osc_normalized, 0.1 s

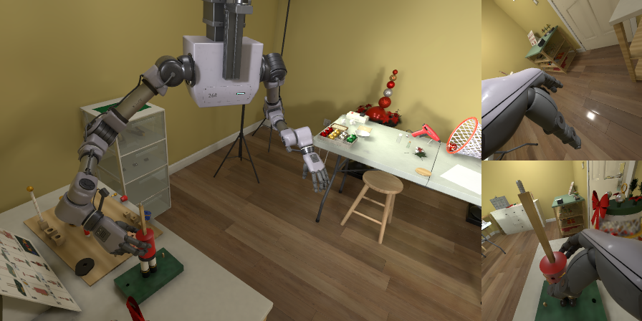R 449 -416 195, -14 72 -68, 98 20 1, 66, tips 15 6 124, 24 87 125, 5 87 126, -11 40 66, -27 38 59. L 306 345 152, 10 12 -99, -99 6 -9, 96, tips 15 12 123, 26 -105 124, 5 -106 125, -16 -106 122, -40 -102 103. Base. Camera 1152 -432 898, -77 37 -51, 39 92 7

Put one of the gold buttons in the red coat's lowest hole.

[0.006, -0.056, 0.024, 0.000, 0.000, 0.000, -0.36, 0.000, 0.000, 0.000, 0.000, 0.000, 0.000, 0.000, 0.000, 0.000, 0.000, 0.000, 0.000, 0.000, 0.000, 0.000, 0.000, 0.000, 0.000, 0.000, 0.000, 0.000, -1.00, 0.000, 0.000, 0.000, 0.000, 0.000, 0.000, 0.000, 0.000, 0.000, 0.000, 0.000, 0.000, 0.000, 0.000, 0.000, 0.000, 0.000, 0.000]
